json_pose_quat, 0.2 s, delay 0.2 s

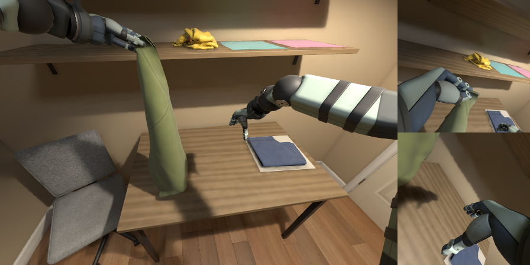R 591 -202 1161, 0 0 -100, 97 25 0, 81, tips 13 -11 103, 18 89 104, 3 90 105, -10 90 102. L 596 104 1464, 24 -88 -42, -96 -26 0, 0, tips 10 -32 105, 18 -41 105, 3 -42 106, -11 -39 102. Base. Head -5 38. Camera 141 -7 1514, 78 -7 -62, -8 -100 0
{"right": {"position": [0.591, -0.202, 1.161], "rotation": [0.001, -0.611, -0.792, -0.002], "gripper": 0.081, "thumb": [0.013, -0.011, 0.103], "index": [0.018, 0.089, 0.104], "middle": [0.003, 0.090, 0.105], "ring": [-0.010, 0.090, 0.102]}, "left": {"position": [0.596, 0.104, 1.464], "rotation": [0.327, 0.668, -0.511, 0.430], "gripper": 0.000, "thumb": [0.010, -0.032, 0.105], "index": [0.018, -0.041, 0.105], "middle": [0.003, -0.042, 0.106], "ring": [-0.011, -0.039, 0.102]}, "base": [0.000, 0.000, 0.000], "head": [-0.085, 0.662]}

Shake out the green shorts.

{"right": {"position": [0.591, -0.203, 1.161], "index": [0.018, 0.090, 0.104]}, "left": {"thumb": [0.017, -0.066, 0.087], "index": [0.015, -0.020, 0.095], "middle": [0.004, -0.030, 0.100], "ring": [-0.010, -0.039, 0.103]}}
